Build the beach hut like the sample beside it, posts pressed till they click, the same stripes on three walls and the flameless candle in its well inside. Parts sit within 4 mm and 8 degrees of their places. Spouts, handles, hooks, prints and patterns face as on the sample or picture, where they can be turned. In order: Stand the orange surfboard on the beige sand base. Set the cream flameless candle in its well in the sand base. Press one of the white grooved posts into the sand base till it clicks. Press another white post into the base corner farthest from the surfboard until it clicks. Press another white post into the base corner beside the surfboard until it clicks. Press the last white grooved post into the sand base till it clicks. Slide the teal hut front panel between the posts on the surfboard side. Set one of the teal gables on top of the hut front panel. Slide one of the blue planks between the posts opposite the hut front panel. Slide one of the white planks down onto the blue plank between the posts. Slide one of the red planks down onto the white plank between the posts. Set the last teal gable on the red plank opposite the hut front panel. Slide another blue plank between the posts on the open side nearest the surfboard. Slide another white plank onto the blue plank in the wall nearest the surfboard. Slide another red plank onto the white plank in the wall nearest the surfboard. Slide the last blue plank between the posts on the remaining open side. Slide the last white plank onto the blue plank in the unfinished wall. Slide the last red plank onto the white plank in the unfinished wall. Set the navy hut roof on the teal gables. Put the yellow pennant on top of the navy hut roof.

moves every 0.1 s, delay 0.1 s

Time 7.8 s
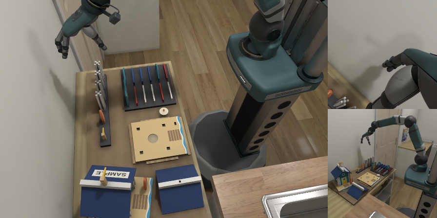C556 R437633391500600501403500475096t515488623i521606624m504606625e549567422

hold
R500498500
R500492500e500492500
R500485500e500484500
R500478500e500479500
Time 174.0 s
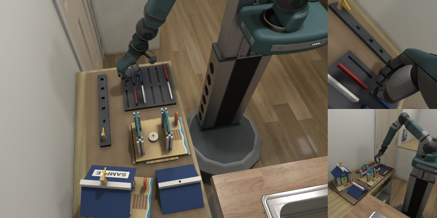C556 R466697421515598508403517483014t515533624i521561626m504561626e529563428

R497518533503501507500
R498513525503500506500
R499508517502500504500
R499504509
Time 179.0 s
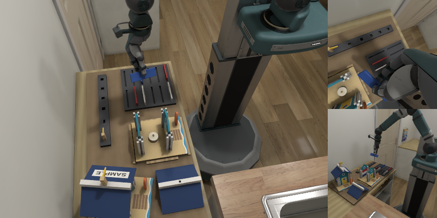C556 R480656385526580446460560570003t515537624i521555625m504555625e548546416

R508538479502515494500
R507534482503513495500
R506530484503511496500
R505522489502508497500
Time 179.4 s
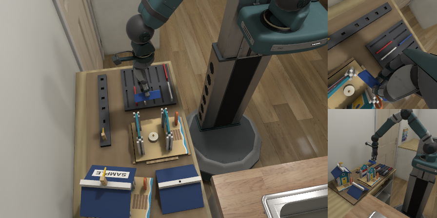C556 R483672376522580444480560578003t515537624i521555625m504555625e541554409

R503514492502506498500
R502506497
hold
hold
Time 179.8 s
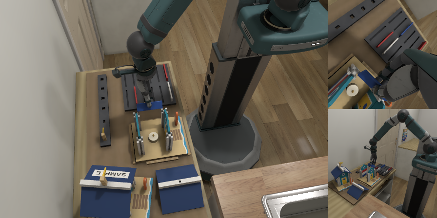C556 R484677373520581444488558580003t515537624i521555625m504555625e540557407

hold
R499503500500500500500
R499505501
R499506499
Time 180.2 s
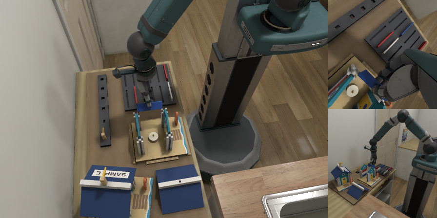C556 R484678374520581444488558580003t515537624i521555625m504555625e539557407

R500506497
R501505497
R501504497
R502502499
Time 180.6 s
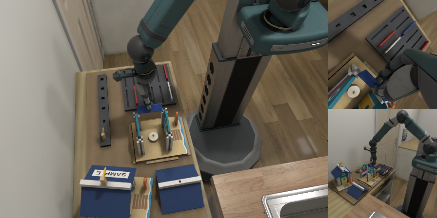C556 R484680372520581444487558580003t515537624i521555625m504555625e538559406

R502501500500499500500
R501501499
R500502498
hold
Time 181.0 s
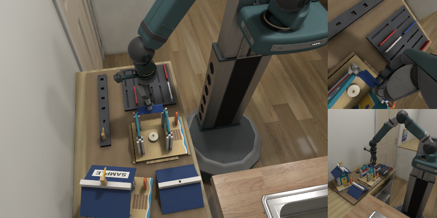C556 R485681372521581445487558580003t515537624i521555625m504556625e538559405

R499500498
R500500497
R500500496500499500500
hold
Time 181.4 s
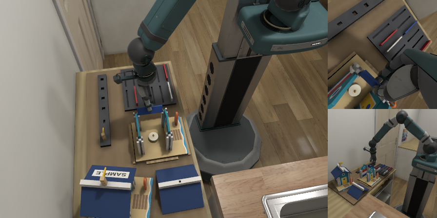C556 R484681371521581445486558580003t515537624i521555625m504555625e538559405

R500501500
hold
hold
R500501500
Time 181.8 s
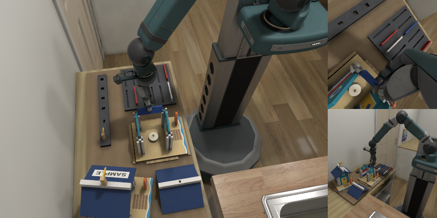C556 R484681371521581445486558580004t515537624i521555625m504555625e538559405

hold
hold
hold
hold
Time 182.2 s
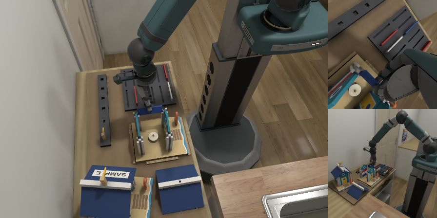C556 R484681371521581445486558580004t515536624i521555625m504555625e538559405

R501500498
R501500496t500502500
R501501495i500499500
R500501495500499500500
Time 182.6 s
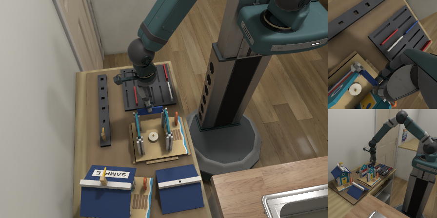C556 R485681370521581445486558580005t515535625i521555625m504555625e538559404

R500501496
R500501496t500503499
hold
Rm500499500
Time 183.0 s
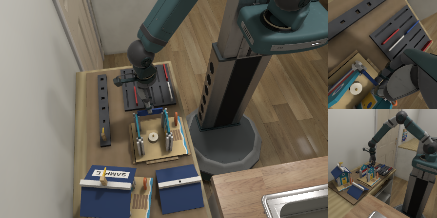C556 R485681369522581445486558580006t515535625i521556626m504556625e538560404

hold
hold
hold
hold
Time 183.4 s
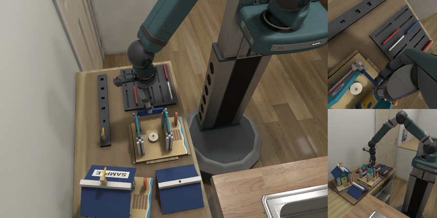C556 R485681369522581445486558580006t515535625i521556626m504556626e538560404

hold
hold
hold
R500503498
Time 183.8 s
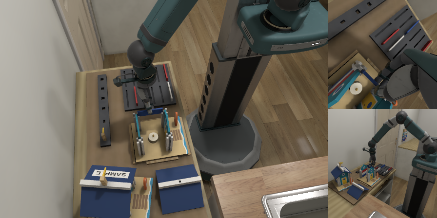C556 R485681369522581445486558580006t515535625i521556626m504556626e538560404

R500507498
R500511498
R500513498
R500515498
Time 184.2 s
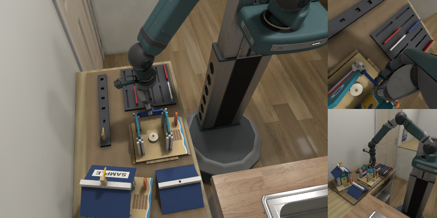C556 R485685369522581445486558580006t515535625i521556626m504556626e537562403

R500517498
R500518499
R500520499
R500521499
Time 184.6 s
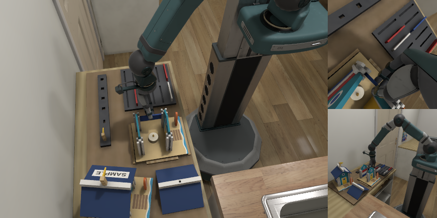C556 R485692369522581445486558580006t515535625i521556626m504556626e534566402

R500521499
R500521498
R500521499
R500518499
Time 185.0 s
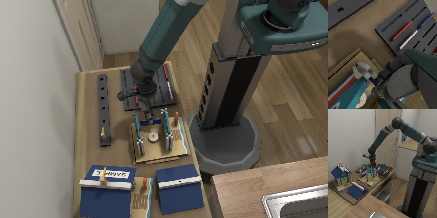C556 R485701370522581445486558580006t515534625i521556626m504556626e531572400

R500514499t500503500
R500508499t500501500i500499500m500499500
Rt500499500i500501500m500501500
Rt500497500i500504500m500504500
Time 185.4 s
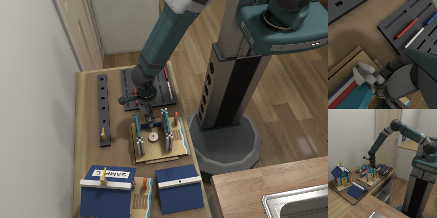C556 R485704370522581445486558580007t515534625i521556626m504556626e530575400

Rt500495500i500506500m500506500
Rt500492499i500512500m500510500
Rt500495499m500507500
Rt500498499i500505500
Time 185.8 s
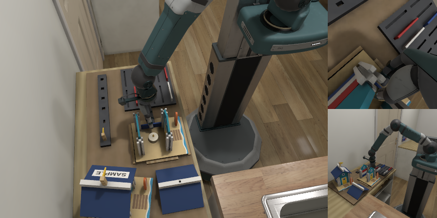C556 R485704369522581445485558580023t515527625i521566626m504565626e530575400

R500500500i500500499
Rt500501500i500498500
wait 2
R500492500
R500481500
R500467500
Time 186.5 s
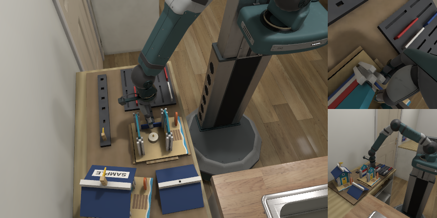C556 R484702369521581445485558580023t515528625i521566626m504566626e531572400

R501457500
R501452501500499500500
R501452503499497501500t500505500i500495500m500495500
R503462509498491503500t500502500i500498500m500499500
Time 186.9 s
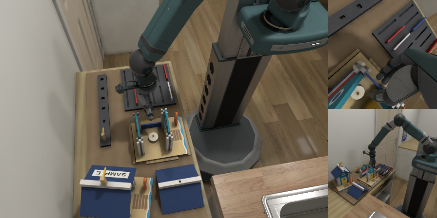C556 R485684369521581445484559579023t515528625i521566626m504566626e538559404

R506475514497486504500t500504500i500496500m500496500
R507489517497484506500i500498499m500499499
R507498517497483507500t500501500
R508504517497482507500t500501500m500499500
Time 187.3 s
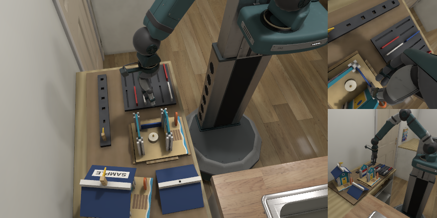C556 R487675375526580446465560572015t515532625i521561625m504562625e544551410

R508508517498482507500
R508510517499482508500
R508511517499483508500
R508511517500483508500
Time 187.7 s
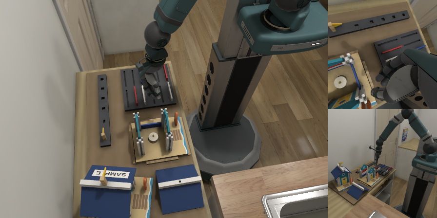C556 R491678383531582452441556557014t515532625i521561625m504561626e545549413

R508511517501483509500
R508511517501483509500
R508511517502483509500
R508511517503484509500
